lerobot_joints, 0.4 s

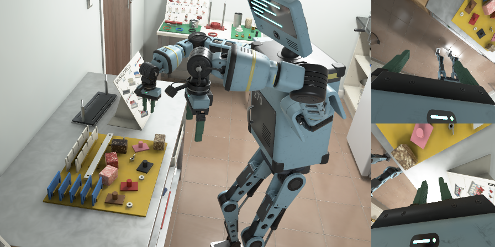R joints 98 44 -104 80 -88 77 -22, 523 -320 169, -1 -2 -100, 84 -54 0, 28. L joints -26 144 38 74 133 -93 19, 479 354 505, 0 0 -100, 0 -100 0, 110. Torso joints 515. Base. Camera 747 1289 1130, -21 -82 -54, -98 21 7
{"right_j1.pos": 97.6, "right_j2.pos": 44.4, "right_j3.pos": -103.6, "right_j4.pos": 79.9, "right_j5.pos": -88.3, "right_j6.pos": 77.3, "right_j7.pos": -22.2, "right_grip.pos": 25, "left_j1.pos": -25.9, "left_j2.pos": 144.2, "left_j3.pos": 38.0, "left_j4.pos": 74.1, "left_j5.pos": 133.4, "left_j6.pos": -92.8, "left_j7.pos": 18.7, "left_grip.pos": 100, "t1.pos": 515.4, "forward.pos": 0.0, "left.pos": 0.0, "turn_left.pos": 0.0}

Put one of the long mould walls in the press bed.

{"right_j1.pos": 97.6, "right_j2.pos": 44.3, "right_j3.pos": -103.6, "right_j4.pos": 79.8, "right_j5.pos": -88.3, "right_j6.pos": 77.3, "right_j7.pos": -22.2, "right_grip.pos": 25, "left_j1.pos": -26.0, "left_j2.pos": 144.2, "left_j3.pos": 38.0, "left_j4.pos": 73.8, "left_j5.pos": 133.4, "left_j6.pos": -92.9, "left_j7.pos": 18.6, "left_grip.pos": 100, "t1.pos": 515.4, "forward.pos": 32.6, "left.pos": -67.7, "turn_left.pos": 8.8}
